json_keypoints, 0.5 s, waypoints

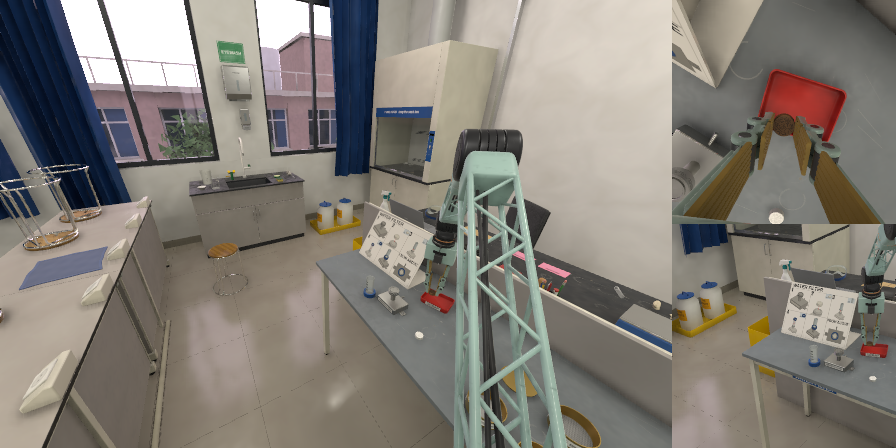R 642 -665 86, 0 2 -100, -89 -46 -1, 30. Camera 61 166 829, 80 -44 -42, -48 -88 0
{"arm": {"points": [642.4, -667.4, 205.5, 664.2, -653.9, 85.7, 619.9, -676.7, 85.4]}}

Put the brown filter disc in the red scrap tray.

{"arm": {"points": [629.0, -691.7, 194.5, 645.8, -683.9, 74.5, 612.5, -699.9, 74.5]}}
